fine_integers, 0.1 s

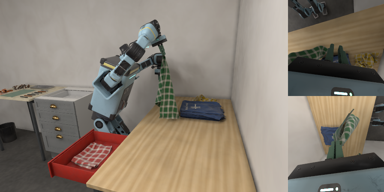R 434 -83 1362, 35 1 -94, -94 0 -35, 2. L 362 225 1084, 0 0 -100, 56 83 0, 15. Base. Camera 615 -1436 1448, -24 93 -29, 97 23 -5
43405,-8315,136175,-20300,20219,-3556,227,36150,22468,108426,9263,29967,-29,1497,0,0,0

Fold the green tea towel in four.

43381,-8400,136197,-20289,20235,-3555,0,36133,22400,108458,9259,29952,-18,1497,178,10,-1266
